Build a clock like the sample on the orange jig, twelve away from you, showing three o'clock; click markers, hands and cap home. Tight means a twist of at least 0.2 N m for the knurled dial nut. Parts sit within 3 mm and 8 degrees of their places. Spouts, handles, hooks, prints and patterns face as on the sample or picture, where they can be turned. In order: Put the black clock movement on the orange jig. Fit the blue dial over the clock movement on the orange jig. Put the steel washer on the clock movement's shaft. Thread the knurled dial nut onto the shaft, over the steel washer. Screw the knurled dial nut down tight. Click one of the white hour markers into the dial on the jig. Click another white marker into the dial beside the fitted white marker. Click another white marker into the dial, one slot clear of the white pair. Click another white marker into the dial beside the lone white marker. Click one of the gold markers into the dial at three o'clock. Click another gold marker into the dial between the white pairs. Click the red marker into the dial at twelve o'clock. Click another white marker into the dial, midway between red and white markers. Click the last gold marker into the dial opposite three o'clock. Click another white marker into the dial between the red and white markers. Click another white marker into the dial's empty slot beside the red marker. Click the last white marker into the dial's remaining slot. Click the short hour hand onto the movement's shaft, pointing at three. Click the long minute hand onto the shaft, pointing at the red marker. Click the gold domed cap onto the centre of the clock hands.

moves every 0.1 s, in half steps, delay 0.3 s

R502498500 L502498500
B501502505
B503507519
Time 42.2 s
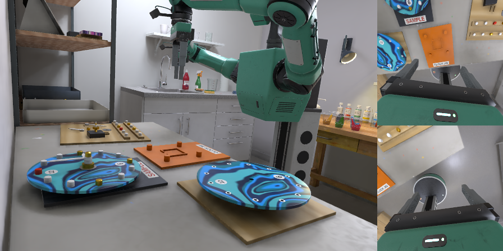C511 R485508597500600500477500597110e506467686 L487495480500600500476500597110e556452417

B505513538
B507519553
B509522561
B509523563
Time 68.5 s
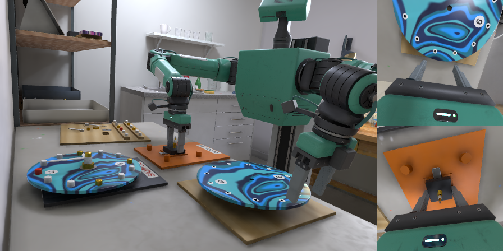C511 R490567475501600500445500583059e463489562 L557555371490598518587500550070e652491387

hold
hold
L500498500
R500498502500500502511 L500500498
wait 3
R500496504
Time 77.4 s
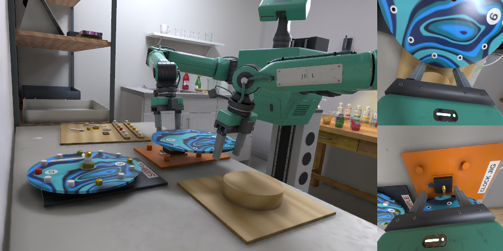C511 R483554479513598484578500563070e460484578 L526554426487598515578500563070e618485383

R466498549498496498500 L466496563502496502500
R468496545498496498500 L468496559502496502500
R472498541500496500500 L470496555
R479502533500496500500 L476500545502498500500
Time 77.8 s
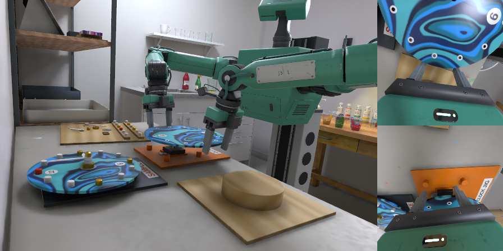C511 R474554489513598485575500566070e459483589 L519554438487598515575500566070e606484384

R487506523 L481506533502498502500
R494508510 L489508520
R502508502 L494506510
R506504498 L498502506
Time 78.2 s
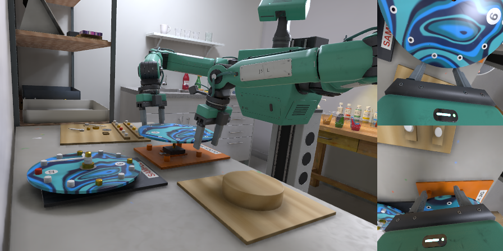C511 R467555498514598485573500568070e459484598 L513555448487598515573500568070e595483386

hold
hold
hold
hold
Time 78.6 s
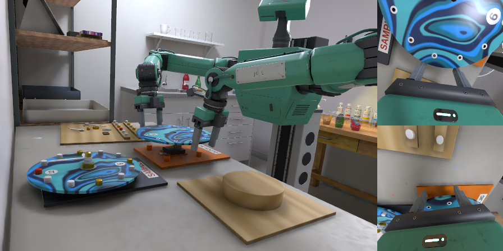C511 R466557499514598485573500568070e459485599 L512557450486598515573500568070e593484387

hold
R506502500 L498502506500500500500
R506508500 L498508508
R506516500 L498514506
R506520498 L498518504
R508522498 L498522504
R506522498 L498520504
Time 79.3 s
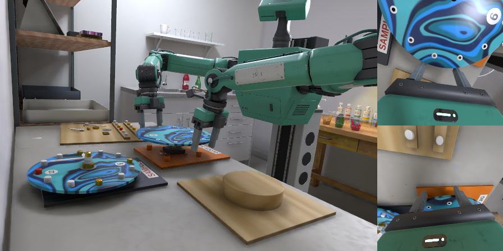C511 R465558500514598486573500568070e459486599 L512558451486598514573500569070e592485387

R506518498 L498518504
R506514498 L498514504
R508512498 L498512504
R506512498 L498510504e492500502
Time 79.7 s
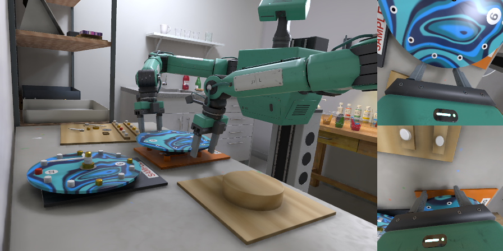C511 R466563500514598486573500568070e459489599 L512562450486598515573500568070e591487387

R506512498 L498512506
R506512498 L498512506
R508512498 L498510504
R506510496 L498508504
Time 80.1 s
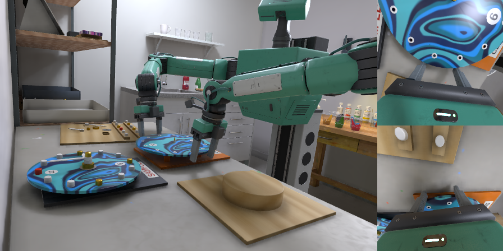C511 R466566500514598486573500568070e459490599 L512566450487598515573500568070e591489387

hold
hold
R508498498
hold
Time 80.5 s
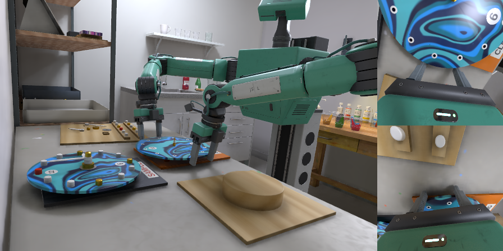C511 R466569500514598486573500568070e459492598 L512569450486598515573500568070e590489387

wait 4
R500498502 L504498500
R496496508 L508498494
R490490512498500500500 L512492490
R491478514 L512482490
R494450510e502472512 L510458494
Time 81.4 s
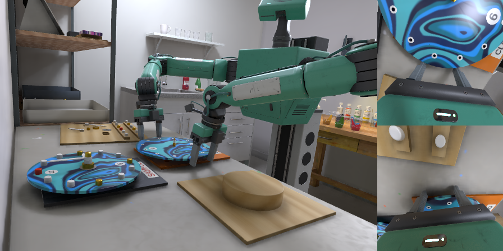C511 R466569500514598485573500568070e459492598 L512569450486598515573500568070e591490387

R496426508500498500486 L508436496e512470500
R488416512500496502500 L508418494498494502500
R475424525500490502500 L508418490496488506500
R450454544502482506500 L509442484496478508500
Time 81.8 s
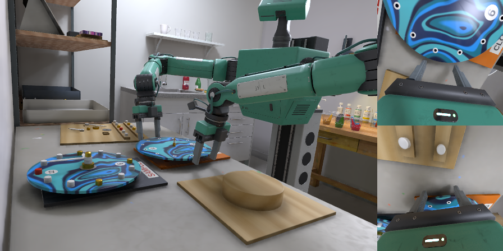C511 R464565502514598484573500568070e459489602 L514565448486598515573500568070e594488386

R426478561502472510500 L511462476498470512500
R415494571502468512500 L513480475499466514500
R413498575504466510500 L513486475499466514500
R411498575504466510500e507500532 L511490476499466516500
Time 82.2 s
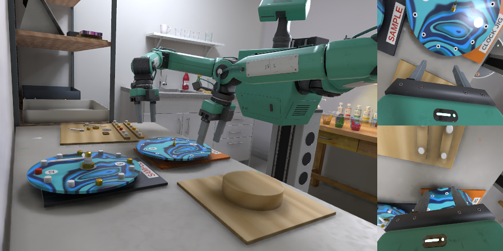C511 R458550507513598486568502574056e460483607 L516550446481597512566504575070e600482385

R411500575504464512500e507500528 L511490474501466516500
R411498575506464512500e507500524 L513490473501466516500
R413500573506466510500e505502516 L513488475503468518500
R413500573506466510500 L513488475503468520500
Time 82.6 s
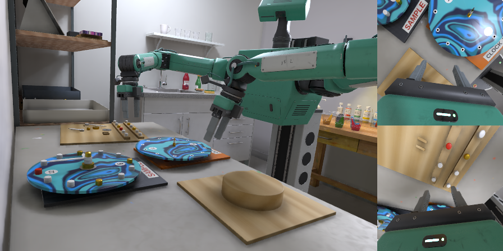C511 R439550522509599491548504588056e462483616 L518547440469595505545511588070e610482383

R419506569506468510500 L513490475505468518500
R434524557506474508500 L513488473505468520500
R455544538504482504500 L513488473507468520500
R477558519502490502500 L513488475507470520500
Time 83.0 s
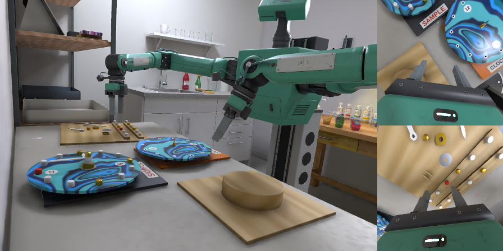C511 R420550537503600496524503597056e464484621 L520545435457590497521513597070e619484383

R492560508 L513488475509470522500
R500546502 L513488475509472522500
R502526500500500502500 L513488475509474522500
R502512500 L511490482507480518500
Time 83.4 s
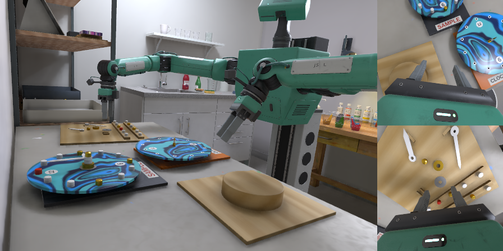C511 R410558546501600499510500600056e463488621 L523542429446584490497510599070e629487383

L508494488506486512500
L504496496
hold
hold
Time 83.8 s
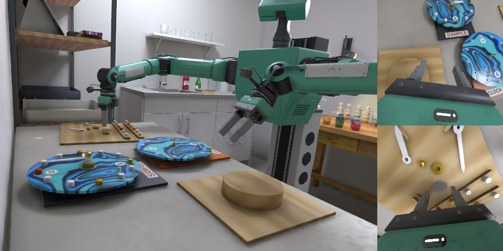C511 R409565546500600500509500600056e463491621 L525540424437576484478502597070e638490384

hold
hold
R502496500 L502500500
hold
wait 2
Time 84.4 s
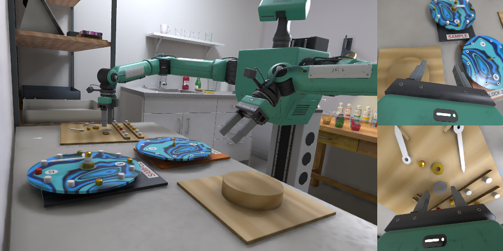C511 R409565546500600500509500600056e463491621 L525540424435575483475500597070e640491384

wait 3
R502508502500500500490 L502498500
R500518502
R500524502
R500522502
R502518502
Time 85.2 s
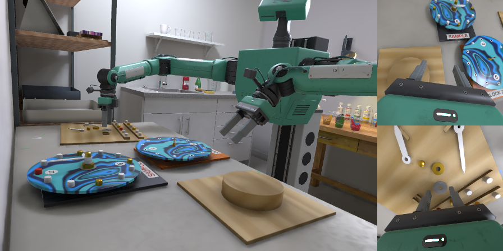C511 R409566546500600500509500600046e463491621 L526540424435575483475500597070e640491384

R502510500
hold
R502502500
Re498498496
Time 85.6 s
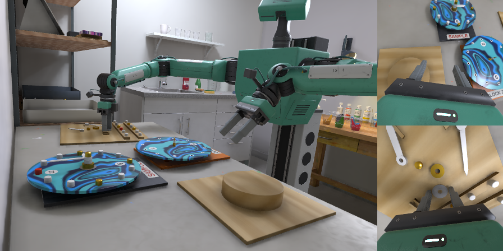C511 R409571546500600500509500600046e463493620 L525540423435575483475500597070e640491384

hold
hold
R502500500
R502498500500500500497
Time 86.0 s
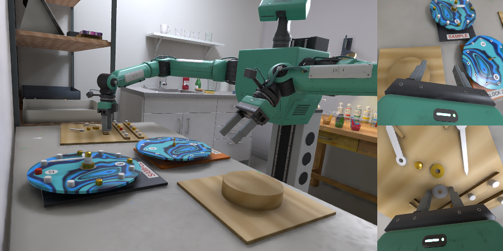C511 R409571546500600500509500600046e463493620 L526540423435575483475500597070e640491384

hold
R502498500498500500497
hold
R502498502500500500497
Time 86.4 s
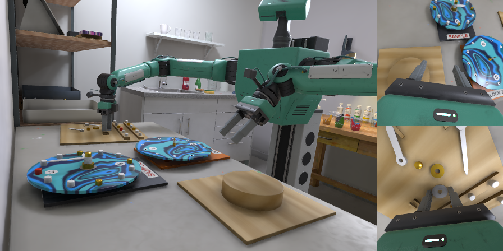C511 R409571546500600500509500600043e463492619 L525540423435575483475500597070e640491384

hold
R500496500
R500486500
R502470500
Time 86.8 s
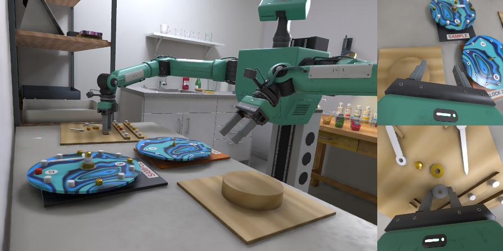C511 R409571546500600500509500600039e463493620 L525540424435575483475500597070e640491384

R502442502
R506418500
R520412487500496500500
R537426471500490500500e500466492
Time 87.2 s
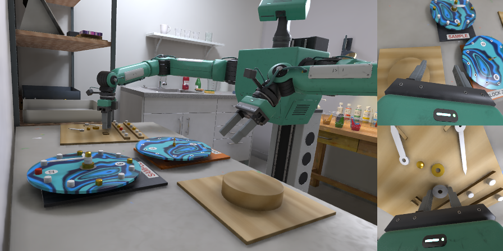C511 R409567546500600500509500600039e463491620 L525540423435575483475500597070e640491384

R558454448500484500500e497476484
R574478433500482500500e493486472
R583494427500480500500e491492466 Le496492500
R585498427500478500500
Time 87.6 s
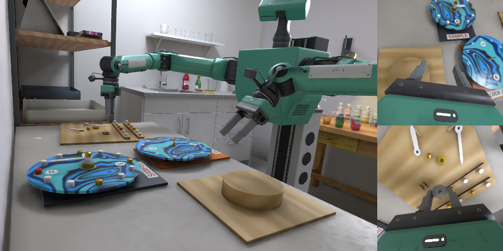C511 R414551542500600500505500600039e464485621 L526540424435575483475500597070e640491384

R587500427500478498500
R585500427500480498500
R585498425500480500500 L502498502
R585498427500478500500e492490440
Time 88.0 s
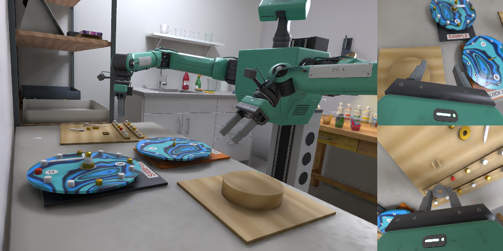C511 R431550527499600500490500599039e462482615 L526540423435575483475500597070e640490384

R585498427500478500500
R585498427500480500500
R585498425498480498500
R583498427498478498500
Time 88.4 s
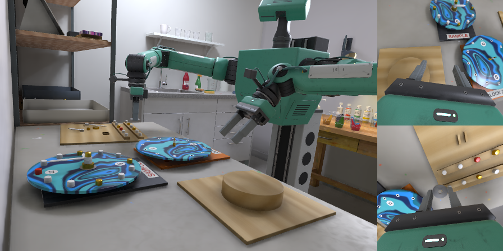C511 R449550511500600500475499597039e460481604 L526540424435575484475500597070e640490384

R585498427500478500500
R585498427500478500500e507494412
R583500429500480500500
R578500433498482500500
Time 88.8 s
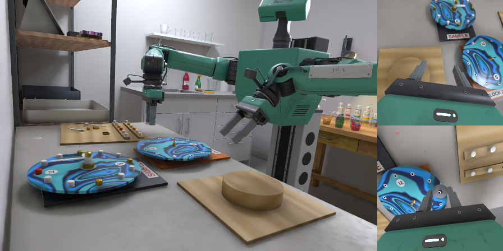C511 R467549495500600500460500592039e459481589 L526540423435575483475500597070e640490384

R566504445498484500500
R550508458500486500500
R529512475500492500500
R512514490
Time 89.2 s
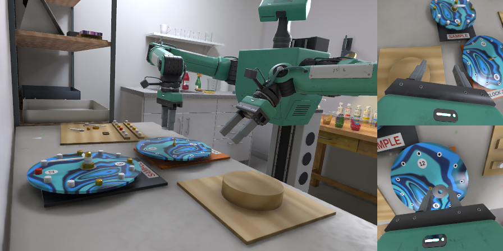C511 R483550480500600500448500585039e461480571 L526540423435575484475500597070e640490384

R504510500
hold
hold
hold
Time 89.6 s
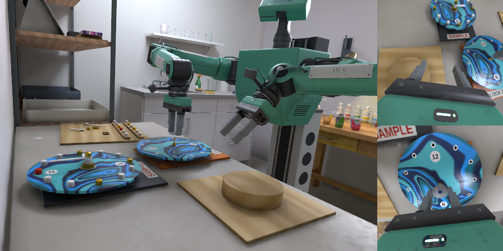C511 R489553475500600500443500582039e463482563 L526540423435575484475500597070e640490384

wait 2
R498498504
hold
R500498504
hold
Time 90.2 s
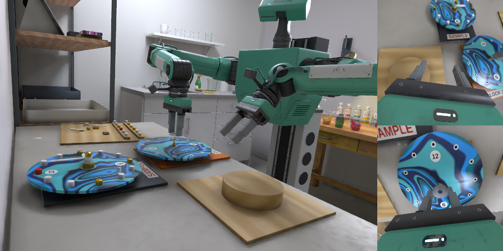C511 R489553475500600500443500582039e463482563 L526540423435575484475500597070e640490384

hold
R500498504500500500496
hold
hold
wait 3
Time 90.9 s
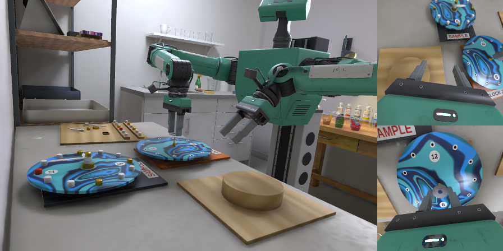C511 R489553475500600500443500582039e463482564 L526540423435575484475500597070e640490384

R502504500
R502512500
R502518502
R502522502
R502524502
R500526502
R500522504
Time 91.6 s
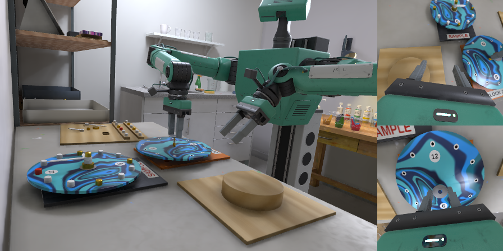C511 R489555475500600500444500583039e463483563 L526540423435575484475500597070e640490384

R500520504
R500514502
R502512502
R502506502
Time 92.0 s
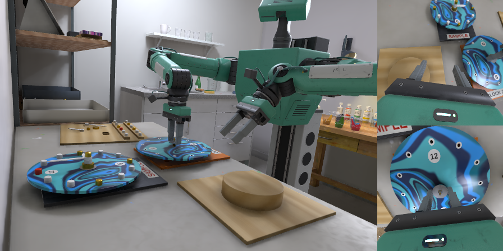C511 R489561475500600500443500582039e463487562 L526540423435575484475500597070e640490384

hold
hold
R500498502500500500512
hold
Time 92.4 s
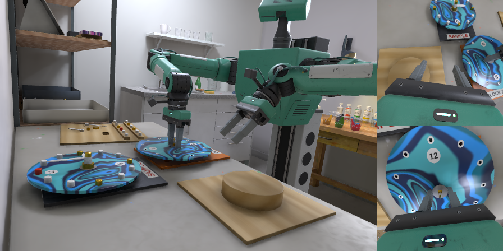C511 R489564475500600500443500582039e463488562 L526540423435575484475500597070e640490384

hold
hold
R500496504
R500486504
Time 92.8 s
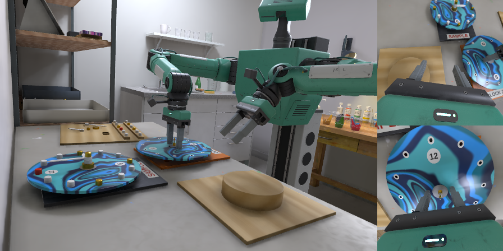C511 R489564475500600500443500582051e463488562 L526540423435575484475500597070e640490384

R500472504
R496450506e498470512
R485434515498500500494e497464522
R461440533e492470544
R440464552500504500500e488484560
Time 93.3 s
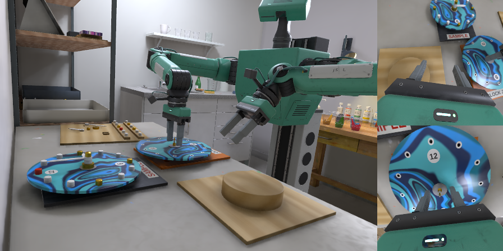C511 R489560475500600500443500582051e463487563 L526540423435575484475500597070e640490384

R424482565
R417492569500504500500
R415498569500504500500
R415500569500506500500
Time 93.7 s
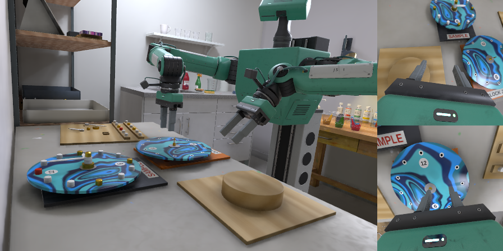C511 R479550483500600500445500583045e461480571 L526540423435575484475500597070e640490384

R417500569500506500500
R417498571e500504562
R417498571500504500500e502502556
R415498569500506500500e504502554
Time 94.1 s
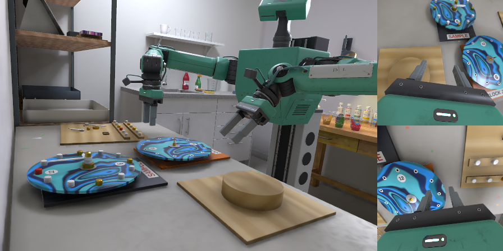C511 R461550497500600500448500585045e459481588 L526540423435575484475500597070e640490384

R417498569
R417498569500504502500
R417498569500506502500
R415498569
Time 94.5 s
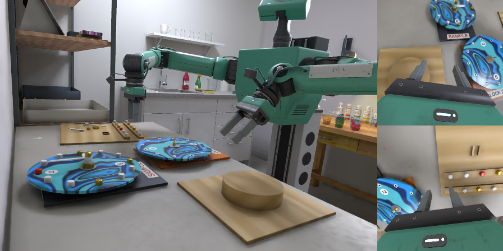C511 R443550511501600500450501587045e460482601 L526540423435575484475500597070e640489384

R417498569500504500500
R417498569500504500500e505504522
R417498569500506502500e503502514
R416498567500506502500e500504506
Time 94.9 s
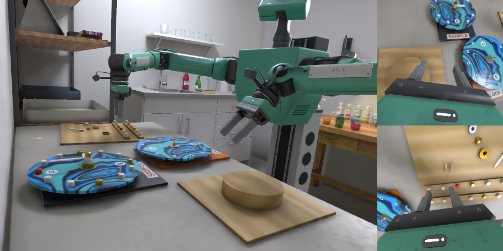C511 R425550525500600500453500588045e461484610 L526540424435575484475500597070e640490384

R418502565e500508502
R424510563500504500500e498514496
R442528550e496518490
R461544533500502502500
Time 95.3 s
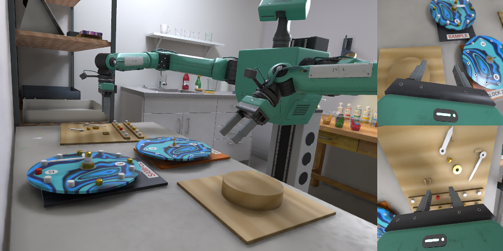C511 R410550538500600500456500590045e462485615 L526540424435575483475500597070e640490384

R481554517
R494554506
R500542502
R502526500
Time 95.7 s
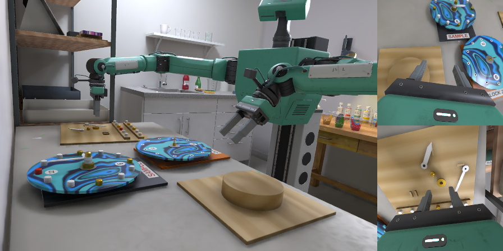C511 R396557548501600500458501591045e461488615 L526540424435575483475500597070e640490384

R502510500
hold
hold
hold
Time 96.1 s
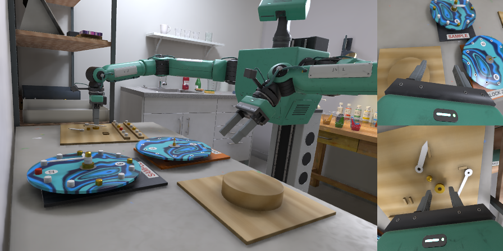C511 R396565549500600500458500591045e461492614 L526540424435575483475500597070e640490384

hold
hold
R502498498
hold
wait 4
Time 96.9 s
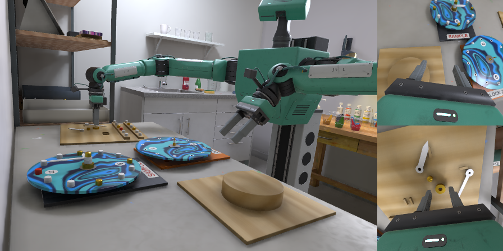C511 R396565548500600500458500591045e461492613 L526540424435575483475500597070e640490384

R502496502
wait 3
R502510502
R502522502
R502526502
R502520502
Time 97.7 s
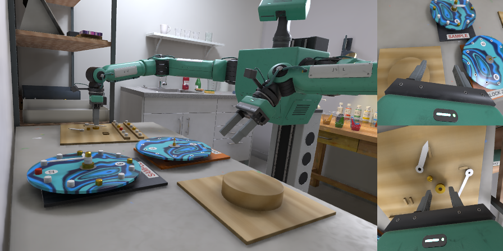C511 R396565548500600500458500591045e461492614 L526540424435575483475500597070e640490384

R502510502
hold
hold
R502498500500500500460
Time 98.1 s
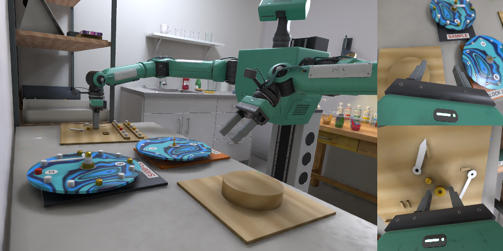C511 R396570549500600500458500591045e461494613 L526540424435575483475500597070e640490384

R502498500500500500460
R502498500500500500460
R502498502500500500490
R502496502500500500490
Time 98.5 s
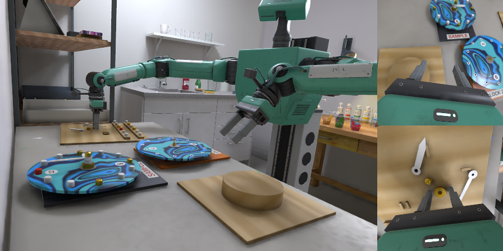C511 R396570549500600500458500591032e461495613 L526540424435575483475500597070e640490384

R502486502500500500490
R502468500
R502440500
R506420498
R522416487500494500500
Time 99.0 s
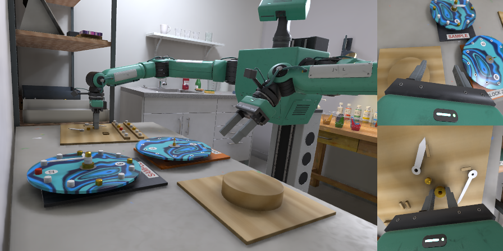C511 R396569549500600500458500591028e461494613 L526540424435575483475500597070e640490384

R541428470500486500500
R562456452502476500500e502474496
R580480437500470500500e498482488
R589496431500466500500
